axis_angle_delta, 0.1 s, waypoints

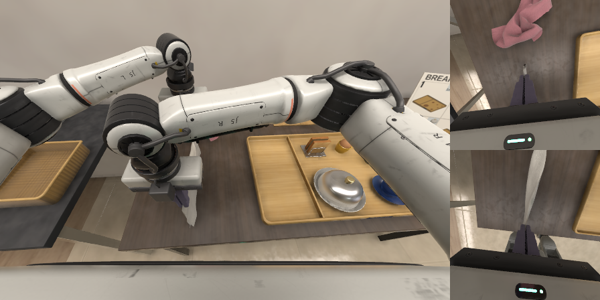R 282 107 977, 0 0 -100, 4 -100 0, 2. L 524 115 975, -1 0 -100, 5 -100 0, 2. Base. Head 0 52. Camera 145 0 1362, 62 0 -78, 0 -100 0

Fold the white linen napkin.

right position: 0.0 0.0 -0.1; rotation: 0.36 -0.35 -0.86 0.8; gripper: 0.5
left position: 0.0 0.0 -0.1; gripper: 0.4
base: 0.0 0.0 0.0
head: 0.2 -0.1
